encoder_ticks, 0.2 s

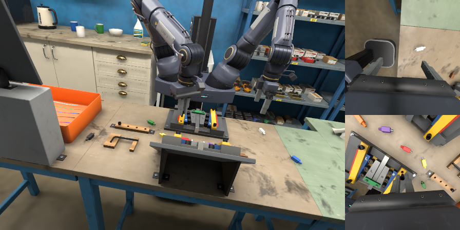R joints -6 48 25 86 -41 66 -171, 501 -40 96, -1 0 -100, 63 -77 0, 12. L joints 17 10 6 122 -28 48 -82, 347 299 102, 0 -1 -100, 100 0 0, 108. Torso joints 578. Base. Camera 1174 -26 487, -85 -6 -52, -14 99 10
1978,2599,2337,3022,1583,2794,101,12,2242,2161,2114,3436,1729,2589,1110,108,578,0,0,2048

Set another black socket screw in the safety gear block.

1978,2603,2336,3024,1580,2789,103,0,2242,2161,2114,3436,1729,2589,1110,108,578,0,0,2048
